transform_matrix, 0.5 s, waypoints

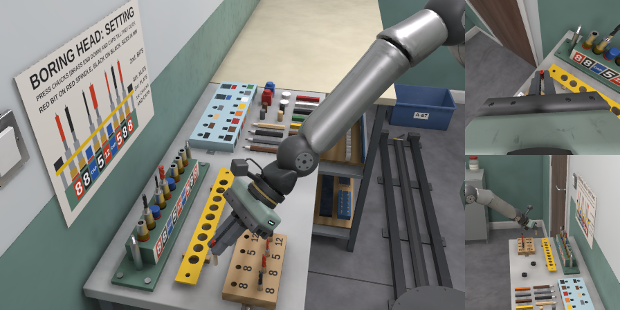R 679 367 933, 57 49 -65, 65 -76 0, 6. Base. Camera 527 861 1515, 19 -79 -59, -97 -22 -2
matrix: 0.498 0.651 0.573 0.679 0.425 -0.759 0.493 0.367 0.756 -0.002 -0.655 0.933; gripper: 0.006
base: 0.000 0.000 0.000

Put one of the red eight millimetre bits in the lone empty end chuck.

matrix: 0.586 0.422 0.691 0.803 0.279 -0.907 0.316 0.340 0.760 0.008 -0.650 0.979; gripper: 0.000
base: 0.000 0.001 0.000
